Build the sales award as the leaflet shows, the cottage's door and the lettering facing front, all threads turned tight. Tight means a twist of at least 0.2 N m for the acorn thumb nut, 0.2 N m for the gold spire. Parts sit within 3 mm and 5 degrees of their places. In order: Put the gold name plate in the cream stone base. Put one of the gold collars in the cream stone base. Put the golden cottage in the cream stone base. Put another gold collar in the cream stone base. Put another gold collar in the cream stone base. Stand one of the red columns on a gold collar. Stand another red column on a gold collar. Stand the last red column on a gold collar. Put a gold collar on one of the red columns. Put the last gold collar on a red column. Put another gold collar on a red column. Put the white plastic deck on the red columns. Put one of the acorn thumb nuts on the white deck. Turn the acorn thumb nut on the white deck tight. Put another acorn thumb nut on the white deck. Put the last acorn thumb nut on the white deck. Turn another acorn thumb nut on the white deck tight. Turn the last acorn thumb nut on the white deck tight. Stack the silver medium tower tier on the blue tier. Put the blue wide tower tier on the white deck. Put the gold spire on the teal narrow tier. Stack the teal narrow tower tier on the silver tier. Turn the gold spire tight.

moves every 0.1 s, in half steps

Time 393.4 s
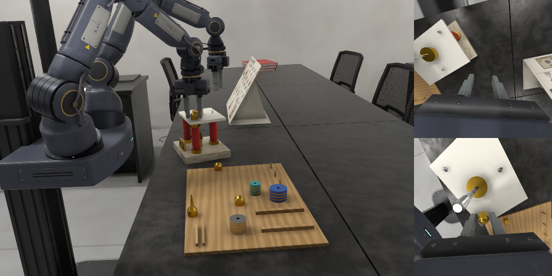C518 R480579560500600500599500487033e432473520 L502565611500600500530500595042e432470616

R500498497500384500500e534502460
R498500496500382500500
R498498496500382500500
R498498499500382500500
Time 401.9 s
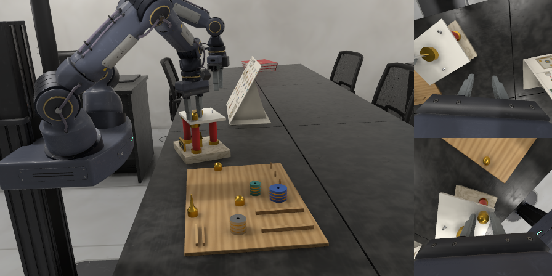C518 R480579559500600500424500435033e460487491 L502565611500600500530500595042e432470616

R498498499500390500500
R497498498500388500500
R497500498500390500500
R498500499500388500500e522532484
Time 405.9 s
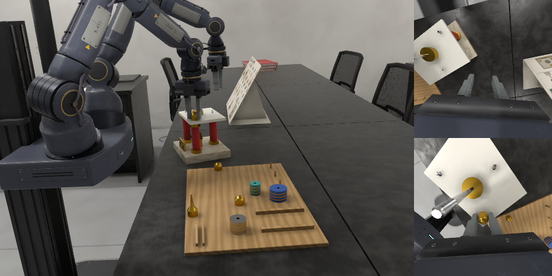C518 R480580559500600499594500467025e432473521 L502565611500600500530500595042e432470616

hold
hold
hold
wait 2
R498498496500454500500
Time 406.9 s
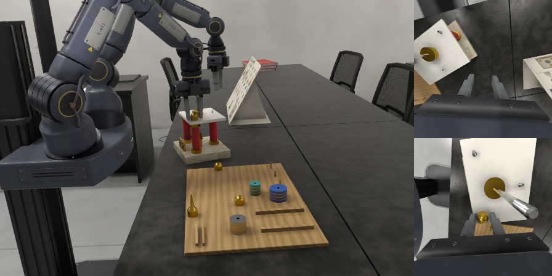C518 R480580559500600499592500538033e437473515 L502565611500600500530500595042e432470616

R498498499500382500500
R500500497500380500500
R498500499500380500500
R497500498500380500500
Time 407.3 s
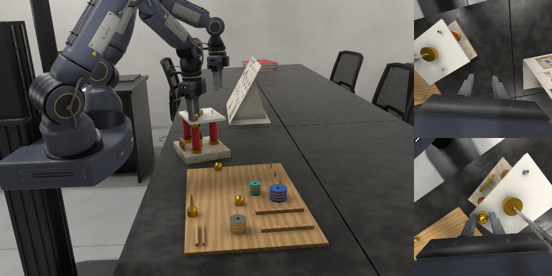C518 R480580560501600500534500594033e443475507 L502565611500600500530500595042e432470616

R497498498499382502500
R498498499499384502500
R498500499500382500500
R498500499500382500500
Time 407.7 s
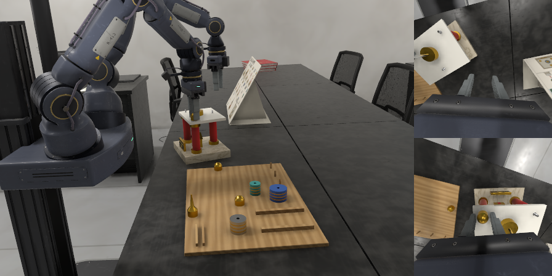C518 R480580560501600500454501589033e449478502 L502565611500600500530500595042e432470616

R497498498500380500500
R498498499499384502500
R497498498499382502500e533526472
R498500499500382500500
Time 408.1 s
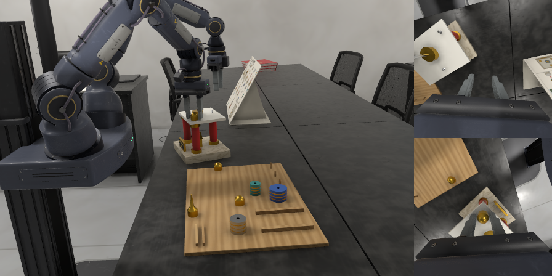C518 R480580560500600499403500524033e455482496 L502565611500600500530500595042e432470616

R500500497500384500500
R498500499500380500500
R498498499500382500500
R497498498500382500500
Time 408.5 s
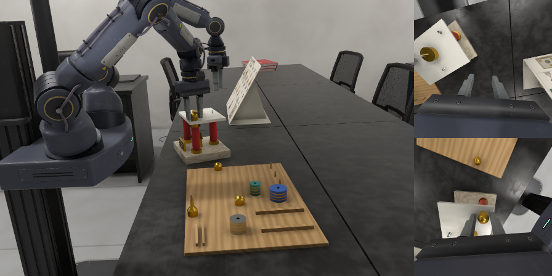C518 R480580560500600500417500444033e460487492 L502565611500600500530500595042e432470616

R497498498500382500500
R498500499500384500500
R498500499500382500500e526534482
R498500499500382500500
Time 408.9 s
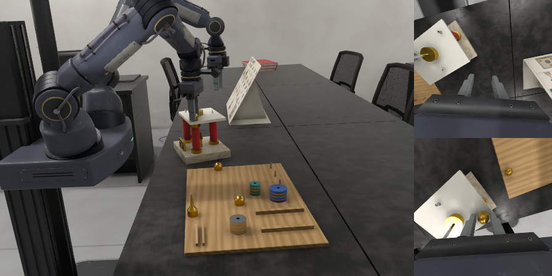C518 R480580560501600500485500401033e464492488 L502565611500600500530500595042e432470616

R497498498499382502500
R498498499500382500500
R498498499500390500500
R498500499500428500500
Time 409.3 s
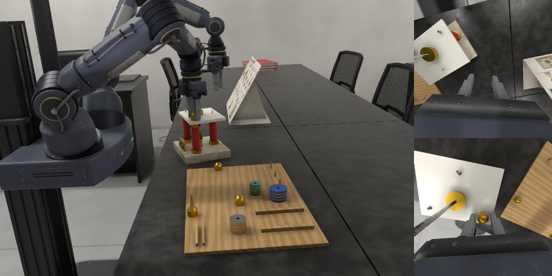C518 R480579559500600500555500416033e468498486 L502565611500600500530500595042e432470616

R498500499500470500500
hold
R497498498500500500467
hold
hold
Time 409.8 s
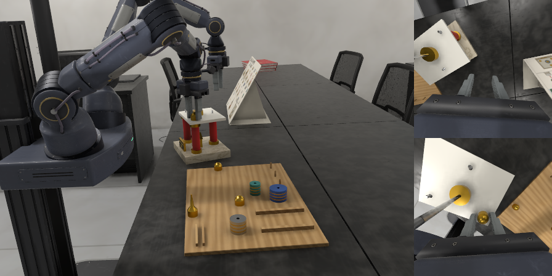C518 R480580559500600500572500431033e468499485 L502565611500600500530500595042e432470616

hold
hold
hold
R498500499500508500500
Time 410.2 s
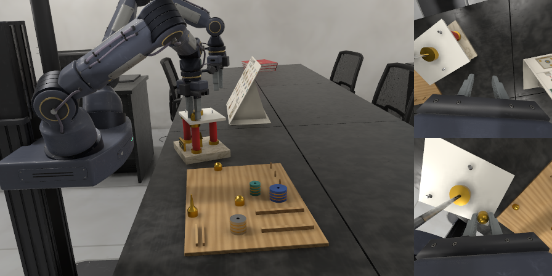C518 R480580559500600500572500431025e468499485 L502565611500600500530500595042e432470616

R498500499500546500500e498496503
R498502499501588498500
R498502499501612498500
R498504499501618498500
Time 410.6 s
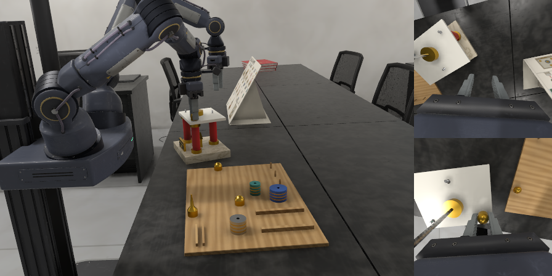C518 R480580559500600500518500402025e466495487 L502565611500600500530500595042e432470616

R498504499500620500500
R498504499500618500500e485480517
R498506499500618500500
R498506499501618498500
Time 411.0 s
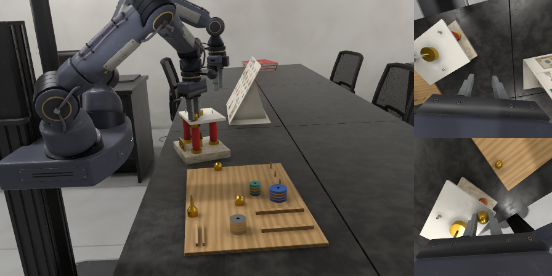C518 R480580559500600500448500415025e463490490 L502565610500600500530500595042e433470616

R498504499501618498500
R498504499500620500500
R498504499500618500500
R498504499501618498500
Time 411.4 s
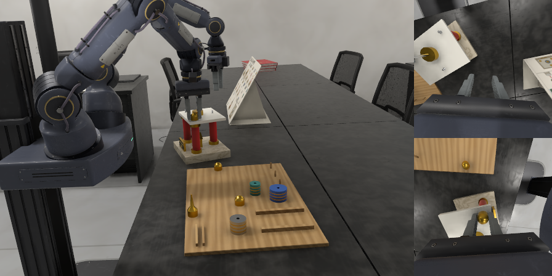C518 R480580559500600500402500481025e457484494 L502565610500600500530500595042e433470616

R498504499501620498500e480482525
R500504500500618500500
R500504500500618500500
R500504500501618498500
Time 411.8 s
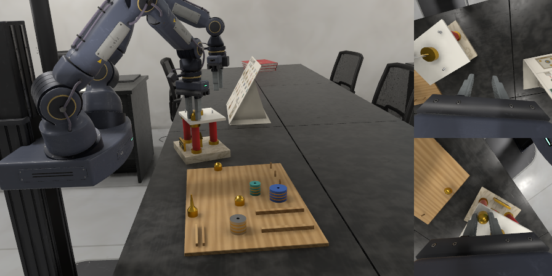C518 R480580559500600500420500560025e453480498 L502565610500600500530500595042e433470616

R500504500500618497500
R500504500500620497500
R500504500501618498500
R500504500501618498500
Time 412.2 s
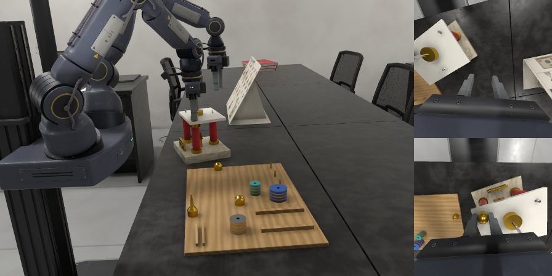C518 R480580559500600500502500600025e447476504 L502565611500600500530500595042e433470616

R500504500501620498500
R500504500501618498500e476494530
R498504499500622500500
R497502500500620500500
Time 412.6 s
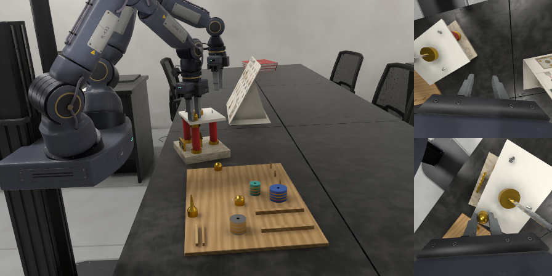C518 R480580559500600500574500567024e441474510 L502565611500600500530500595042e432470616

R497502500501620498500
R497502500501624498500
R498500499500624500500
R500500497500614500500
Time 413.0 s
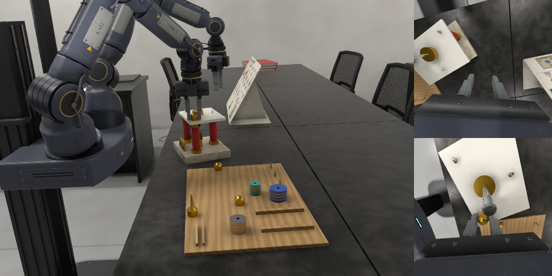C518 R480580560500600500599500490025e435473517 L502565611500600500530500595042e432470616

R498500499501574498500
hold
R500500497500508500500
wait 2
R498500499500502500510
hold
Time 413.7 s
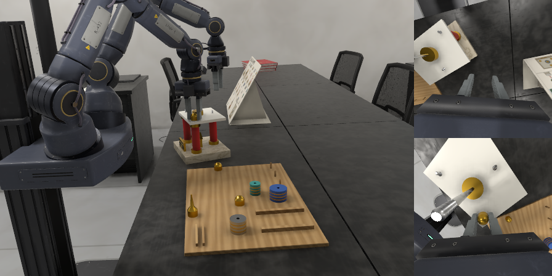C518 R480580560500600500595500468025e432473520 L502565611500600500530500595042e432470616

hold
hold
hold
hold
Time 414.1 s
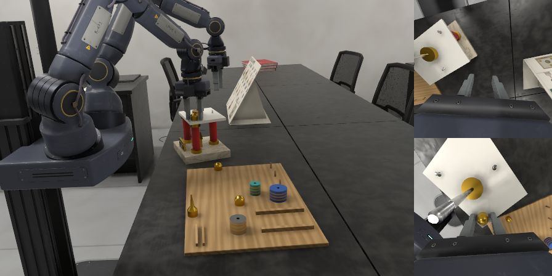C518 R480581560500600500594500467035e432473521 L502565611500600500530500595042e432470616

R497494498
R497474498
R498454496500498500500
R501440488500490500500
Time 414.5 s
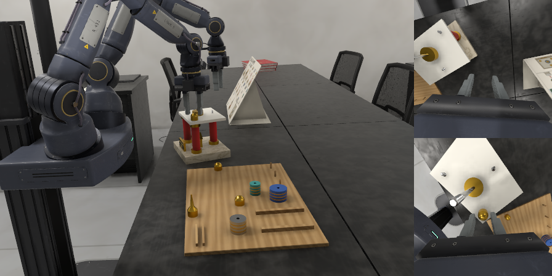C518 R480574559500600500595500468035e430471519 L502565611500600500530500595042e432470616

R505444479500478500500
R508468471500468500500
R509496467500462500500
R510510463500460500500e522498466
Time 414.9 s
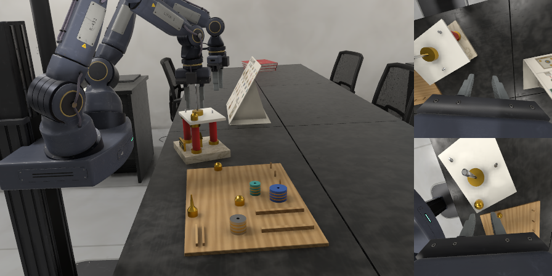C518 R482570554500600500600500491035e430469512 L502565611500600500530500595042e432470616

R511512464500460500500
R509512464500458500500
R510512465500458500500
R509510464501460498500
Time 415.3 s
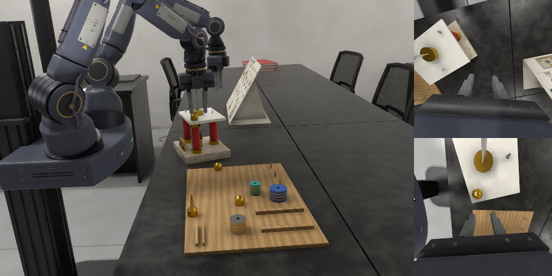C518 R484572547500600500599500517035e434469506 L502565611500600500530500595042e432470616

R509510464500460500500
R510510463500460500500
R510512465500460500500
R510512465500460500500
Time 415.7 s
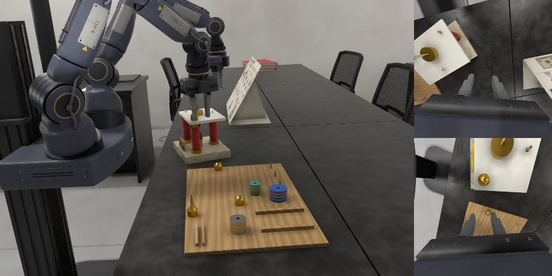C518 R487575540500600500588500547035e437469500 L502565611500600500530500595042e432470616

R509512464500458500500
R510512463500458500500
R509512464500460500500
R510510465500460500500
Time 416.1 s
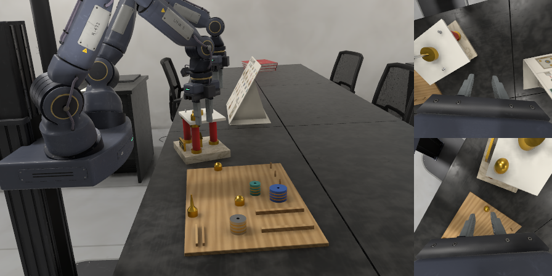C518 R489577533500600500571500571035e440470495 L502565611500600500530500595042e432470616

R510510465500458500500
R510510465501460498500
R509512464500460500500
R509512464500460500500
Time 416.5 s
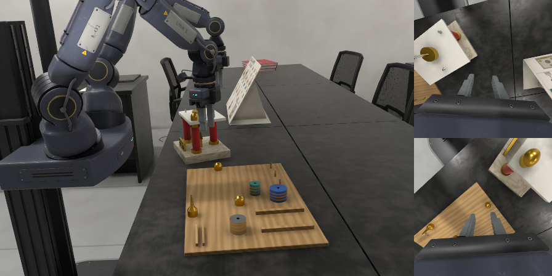C518 R492580526500600500547500588035e443471489 L502565610500600500530500595042e432470616

R510512465500458500500
R510510465500458500500
R510510465500458500500 L498498496500498500500
R509512464500460500500 L496502478500494500500
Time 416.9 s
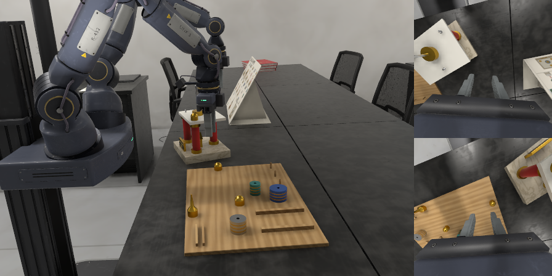C518 R494582519500600500519500598035e445473484 L502565610500600500529500596042e432470616

R510512463500460500500 L496506455500490500500
R510512463500460500500 L494512424500484500500
R510510465501458498507 L493514404500478500500
R510510465501460498500 L493516391500476500500
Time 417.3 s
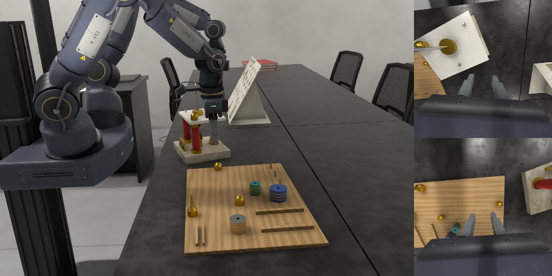C518 R496585512500600501490499600035e447475478 L501568594500600500517500599042e435470611

R510510465500460500500 L492518388500476500500
R510512465498460499500 L491518390498476499500
R510512465498458499500 L492518388498476499500
R509512467500458500500 L492518388500476500500
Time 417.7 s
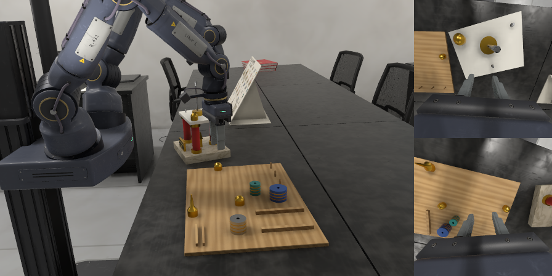C518 R499587505500600500462500592042e449477472 L500572571500600500500500600042e440470602

R510512465500460500500 L492518388500476500500
R510512465500460500500 L492518388500476500500
R510510465500460500500 L492518388498474499500
R509510467500458500500 L493518391498474499500
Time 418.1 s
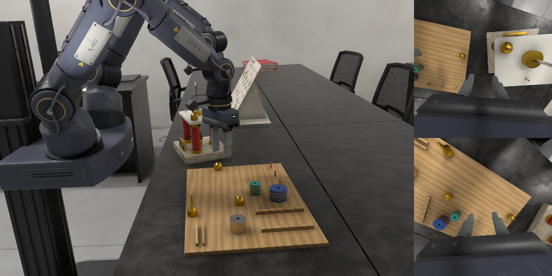C518 R501590498500600501440499580042e450480467 L499575551500600500485500599042e446473588

R509510467500460500500 L492520395498476499500e524522433
R509512467498460499500 L493538401500478500500e529530432
R510512465498458499500 L492560415500482500500
R510512465500458500500 L494584446500488500500
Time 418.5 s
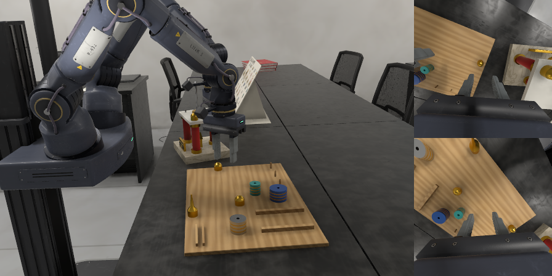C518 R504592491500600500419500559042e452483462 L498583531500600501469499595042e451478573

R509510467500460500500 L498594479
R509510467500460500500 L498586496498498499500
R510510470500460500500e504522468 L499560502
R509512467500458500500 L499530502
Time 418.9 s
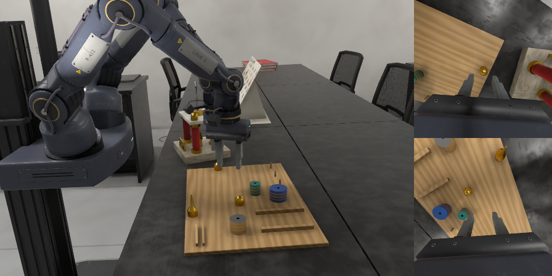C518 R506595484499600500405499530042e452486456 L498601528500600500467500594042e457486567

R509510467501458498500
R511510468500460497500 L497500500
R509510467498460499500
R511512468500460500500
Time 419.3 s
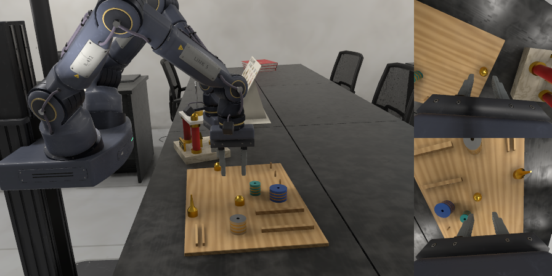C518 R509598477500600500400500501042e452490450 L498602527500600500467500594042e458487566

R510510465500458500500 L499498502
R509510467500460500500
R510510470498462499500
R508512476498468499500
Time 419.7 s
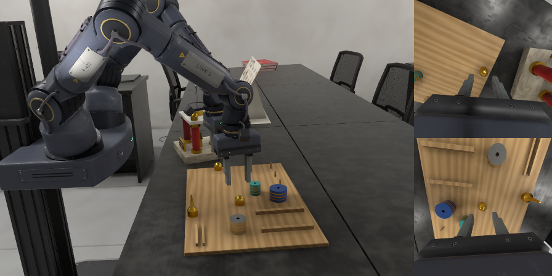C518 R511600470500600500404500474042e453494446 L498602527500600500467500594042e458487566

R506512485500478500500
R501508491500488500500
R498502499
hold
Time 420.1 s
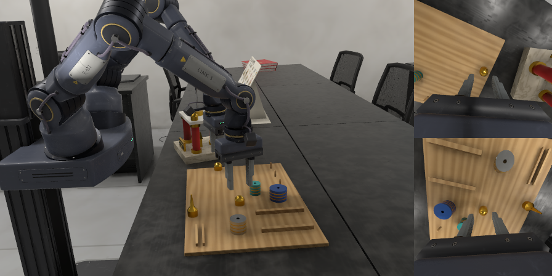C518 R512602468500600500406500466042e453496444 L498602527500600500467500594042e458487566

hold
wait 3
R499498504 L499498504
hold
hold
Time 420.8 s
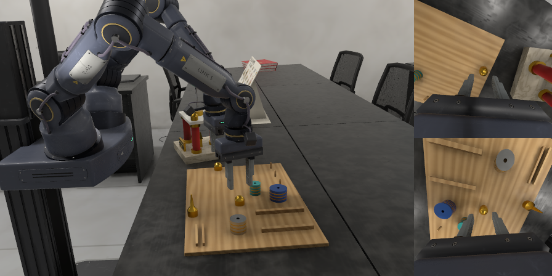C518 R512602468500600500406500466042e453496444 L498601528500600500467500594042e458487566

L498500503
hold
R498500503 L499502502
R498512503 L499512502
R496526505 L498528503
R496540505 L498542503
